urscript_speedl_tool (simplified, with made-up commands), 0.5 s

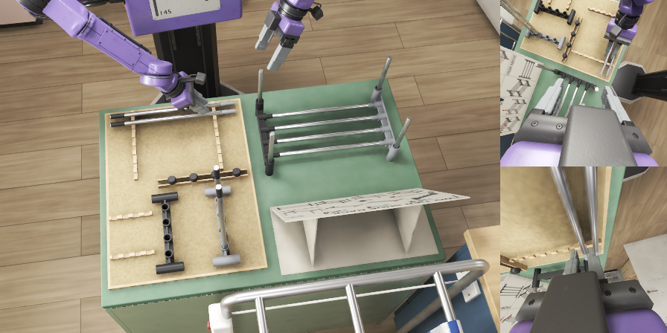R -129 1293 894, 51 85 9, -13 -3 99, 19. L 52 1053 883, -40 86 -31, -34 17 92, 74. Base. Camera 1357, 1 88 47, 100 -1 0

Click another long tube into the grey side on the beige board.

right: speedl(in_tool([0.032, -0.004, 0.050, 0.00, 0.02, -0.02]), a=5)
right: rq_move(202)
left: speedl(in_tool([0.000, 0.000, 0.000, 0.00, 0.00, 0.00]), a=5)
left: rq_move(54)
set_base([0.000, 0.000, 0.000])
